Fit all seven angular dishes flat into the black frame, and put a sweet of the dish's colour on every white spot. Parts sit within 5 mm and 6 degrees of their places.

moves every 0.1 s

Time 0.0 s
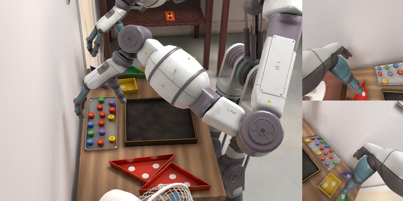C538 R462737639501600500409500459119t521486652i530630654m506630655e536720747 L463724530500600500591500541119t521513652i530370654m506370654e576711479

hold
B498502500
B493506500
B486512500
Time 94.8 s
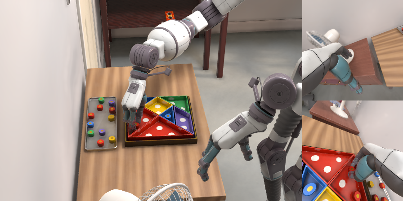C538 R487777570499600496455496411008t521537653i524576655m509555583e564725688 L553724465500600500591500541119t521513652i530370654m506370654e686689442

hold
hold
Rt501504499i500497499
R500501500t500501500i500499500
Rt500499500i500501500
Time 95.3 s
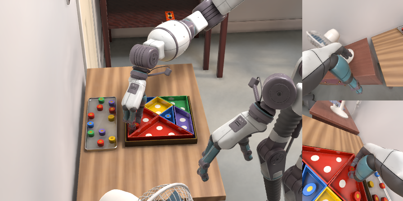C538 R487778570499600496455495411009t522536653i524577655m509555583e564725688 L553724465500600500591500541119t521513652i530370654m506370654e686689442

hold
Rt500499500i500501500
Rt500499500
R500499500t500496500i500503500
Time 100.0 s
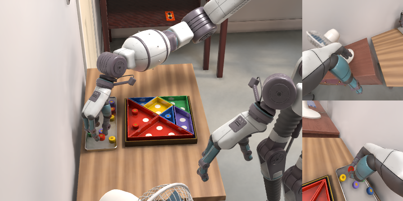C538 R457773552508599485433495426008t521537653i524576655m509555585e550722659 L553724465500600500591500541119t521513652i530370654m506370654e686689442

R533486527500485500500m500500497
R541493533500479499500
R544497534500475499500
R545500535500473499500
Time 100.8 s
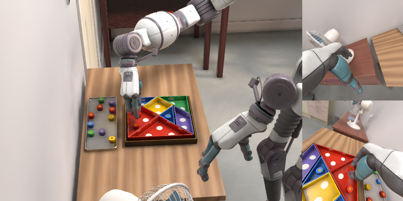C538 R491769578514599493487495401008t521537653i524576655m509555583e558719691 L553724465500600500591500541119t521513652i530370654m506370654e686689442

R518505514500494498500
R509504507
hold
R500500500
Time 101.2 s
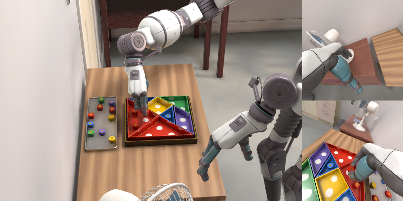C538 R496770582515599493492495400008t521537653i524576655m509555583e561719694 L553724465500600500591500541119t521513652i530370654m506370654e686689442

hold
R500501500
R500503500500499500500
R500507499500497500500
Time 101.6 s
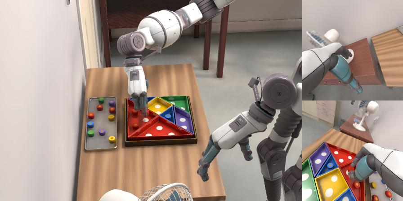C538 R496771582516599494492495400008t521537653i524576655m509555583e560719694 L553724465500600500591500541119t521513652i530370654m506370654e686689442

R500511499500497500500
R500515499501497500500
R500514499
R500510500
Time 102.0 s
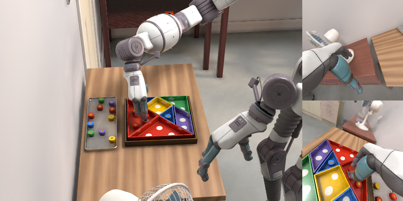C538 R496776581516599495497495400008t521537653i524576655m509555583e560720692 L553724465500600500591500541119t521513652i530370654m506370654e686689442

R500505501
hold
R500500500
hold
Rt501505499i501495499
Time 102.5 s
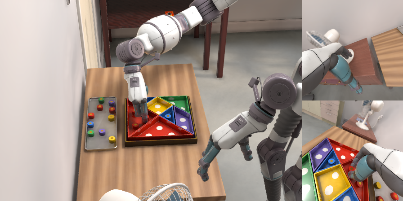C538 R496777582516599495497495400008t521537653i524576655m509555583e561721692 L553724465500600500591500541119t521513652i530370654m506370654e686689442

Rt500502500i500498500
R500501500t500499500i500501500
hold
Rt500499500
Rt500499500i500501500
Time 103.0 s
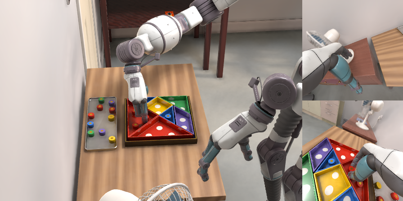C538 R496778582516599495497495400010t521536654i524578656m509555583e561721692 L553724465500600500591500541119t521513652i530370654m506370654e686689442

Rt500497500i499503500
R500499499t500493499i499508499m500500503
R500497499i499506499m500498505
R499491499t500497500i499503500m500498505
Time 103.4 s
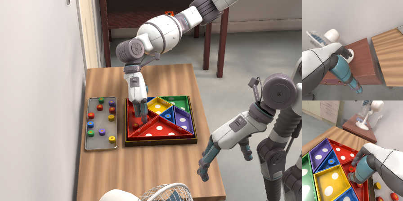C538 R496777581516599495497495400018t521530653i523584655m509553587e560721691 L553724465500600500591500541119t521513652i530370654m506370654e686689442

R499485500m500499504
R498480499t500502501i500499500m500500503
R496479498500501500500t500503500m500500503
R485483494500502501500m500501502
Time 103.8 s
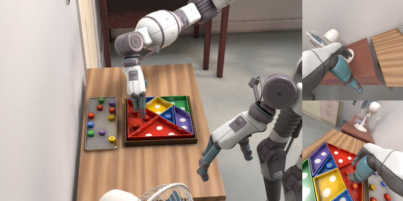C538 R494769581515599495496495400016t521531653i523584655m509552591e559719692 L553724465500600500591500541119t521513652i530370654m506370654e686689442

R473490488501504502500m500501502
R460495482501508503500t500501500
R452497479502512505500m500501502
R448499478502514507500
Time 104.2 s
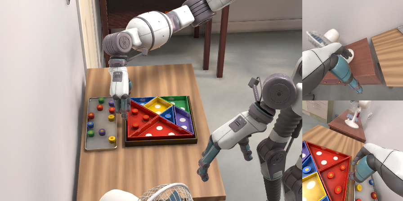C538 R476767573510599495483497402016t521533653i523584655m509554593e552717683 L553724465500600500591500541119t521513652i530370654m506370654e686689442

R448503479501514508500
R454509481501511508500
R463513484501509506500
R476515490500506505500
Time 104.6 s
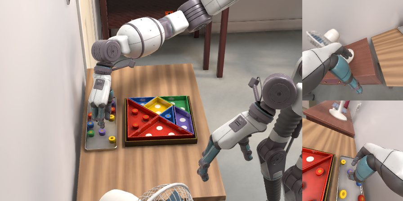C538 R458770566501600496468496405016t521533653i523584655m509554593e546716669 L553724465500600500591500541119t521513652i530370654m506370654e686689442

R488516495500503503500
R496510499
R499503500
hold
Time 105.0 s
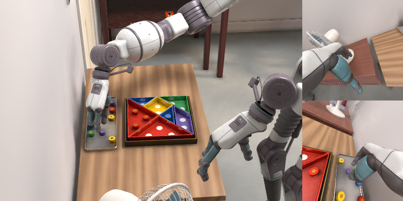C538 R456774565500600496467496406016t521533653i523584655m509554593e546717666 L553724465500600500591500541119t521513652i530370654m506370654e686689442

hold
hold
hold
R500503500
R500506500500500501500
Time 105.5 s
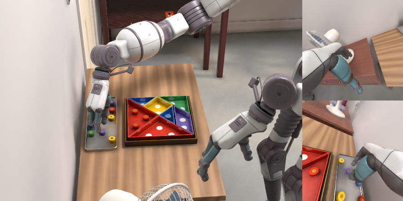C538 R456774565499600496467496406016t521533653i523584655m509554593e546717666 L553724465500600500591500541119t521513652i530370654m506370654e686689442

R500510500
R500512500
R500512500
R500509500
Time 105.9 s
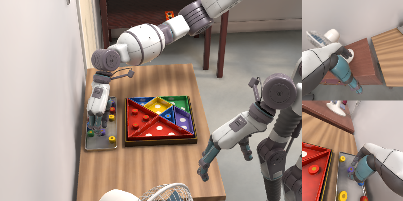C538 R456779565499600496467496406016t521533653i523584655m509554593e547718665 L553724465500600500591500541119t521513652i530370654m506370654e686689442

R500504500
hold
hold
Rt500504500i500496500
Rt500505500i500495500
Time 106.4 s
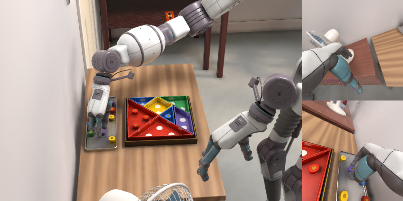C538 R456780565498600496467496406014t521534653i523583655m509554593e548719665 L553724465500600500591500541119t521513652i530370654m506370654e686689442

Rt500505500i501494500
Rt500504500i501494500
Rt500500499i500499500
Rt500503499i500496499m500500499
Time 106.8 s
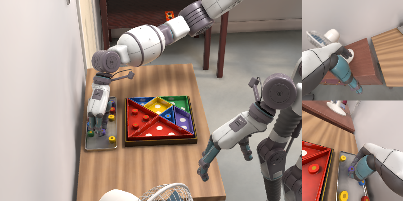C538 R456780565498600496467496406009t521537653i523578655m509554593e548719665 L553724465500600500591500541119t521513652i530370654m506370654e686689442

R500501500t501505498i501495498m500499496
Rt501506499
R500497500m500500496
R500491500m500500496
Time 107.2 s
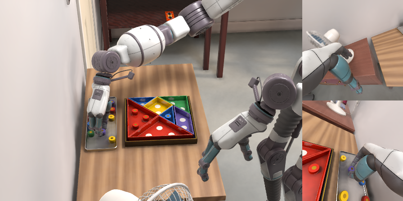C538 R456780565499600496467496406007t521538653i524577655m509553589e548719665 L553724465500600500591500541119t521513652i530370654m506370654e686689442

R502483500m500500496e496494508
R507477500500499500500m500500496
R519477501500496500500
R534482503500492499500m500501498
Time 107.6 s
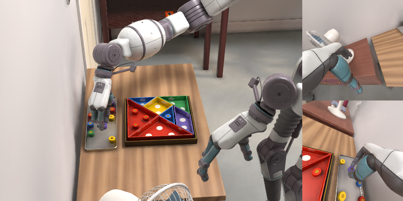C538 R459771565498600496469495405007t521538653i524577655m509554584e547717670 L553724465500600500591500541119t521513652i530370654m506370654e686689442

R548489504500488499500
R556494504500484499500
R560498504500480499500
R560500504500478499500
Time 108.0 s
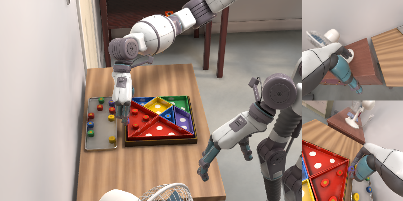C538 R482768567499600496491496401008t521538653i524577655m509555583e553718681 L553724465500600500591500541119t521513652i530370654m506370654e686689442

R560501504500478499500
R560502504500477499500
R560501504500478498500
R561501504500479498500
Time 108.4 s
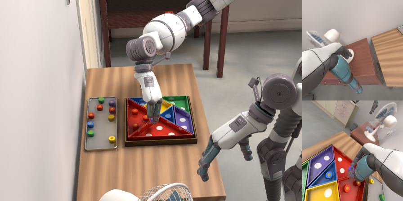C538 R507768569500600496523496403008t521538653i524577655m509555583e557719689 L553724465500600500591500541119t521513652i530370654m506370654e686689442

R557502504500483498500
R551503503500487499500
R540504502500491499500
R527505502501495499500
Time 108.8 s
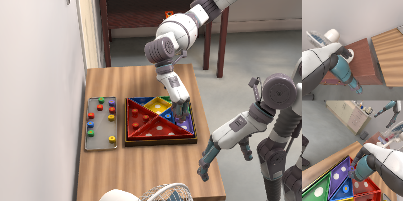C538 R529769570501600495541496409008t521538653i524577655m509555583e562720695 L553724465500600500591500541119t521513652i530370654m506370654e686689442

R514504501
R506503500500499499500
hold
hold
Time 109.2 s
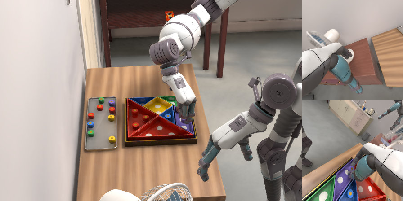C538 R533770570502600496543496410008t521538653i524577655m509555583e563721695 L553724465500600500591500541119t521513652i530370654m506370654e686689442

R500499500500500499500
hold
hold
R499504499
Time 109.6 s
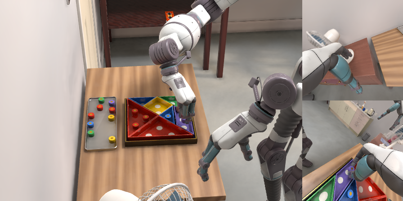C538 R533770570502600496543495410008t521538653i524577655m509555583e563721695 L553724465500600500591500541119t521513652i530370654m506370654e686689442

R498508499
R499512500
R499514500
R500513500
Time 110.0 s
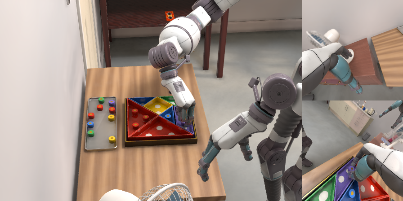C538 R532774570503600496543495410008t521538653i524577655m509555583e564722694 L553724465500600500591500541119t521513652i530370654m506370654e686689442

R500510500
R500505500
hold
hold
R500501500t501504499i500497499
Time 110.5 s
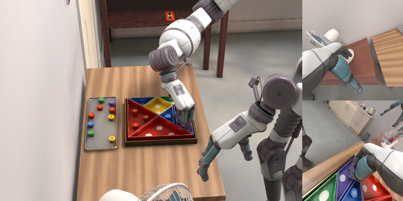C538 R532777570502600496543495410008t521538653i524577655m509555583e564723694 L553724465500600500591500541119t521513652i530370654m506370654e686689442

Rt500501500i500499500
Rt500499500i500501500
hold
Rt500499500i500501500
Rt500499500i500501500
R501499500t500497500i500503500
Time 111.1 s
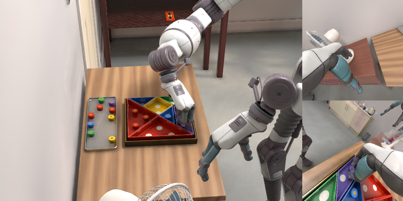C538 R532777570502600496543495410010t521536653i524579655m509555583e565723694 L553724465500600500591500541119t521513652i530370654m506370654e686689442

R501497500t500497500
R501491500t500497500i499503500m500500503
R500485500m500500507
R498480500m500500503
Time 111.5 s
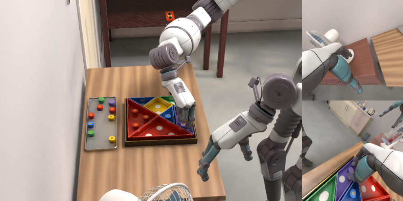C538 R533774570502600496543495410015t521533653i523583655m509554586e564722695 L553724465500600500591500541119t521513652i530370654m506370654e686689442

R493479499500501500500m500500503
R480483496500503499500m500500503
R467490493500505498500
R454495490500510497500m500500503
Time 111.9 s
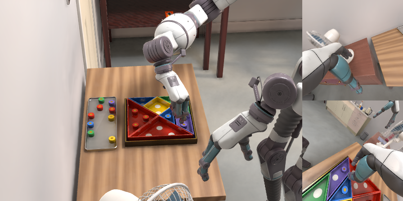C538 R525767569503600496539495408015t521533653i523583655m509554590e560720692 L554724465500600500591500541119t521513652i530370654m506370654e686689442

R446497487499514496500
R442499487499517495500
R442500488500518495500
R442500488500519495500
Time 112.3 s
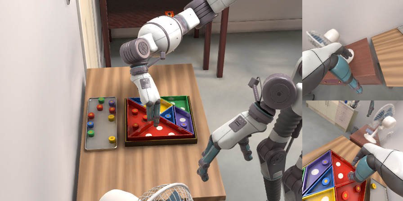C538 R502766563510599494517492402015t521533653i523583655m509554592e553719681 L553724465500600500591500541119t521513652i530370654m506370654e686689442

R442500487500520495500
R442502487501519496500
R442504487502517496500
R448508488502514497500
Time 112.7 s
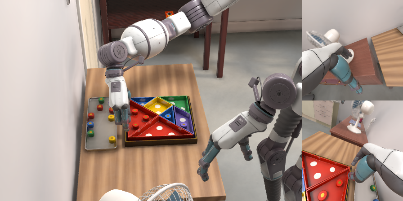C538 R477767558517598492490493401015t521533653i523583655m509554592e546717667 L553724465500600500591500541119t521513652i530370654m506370654e686689442

R458514490501511498500
R473517494501507500500
R486515497
R495509499
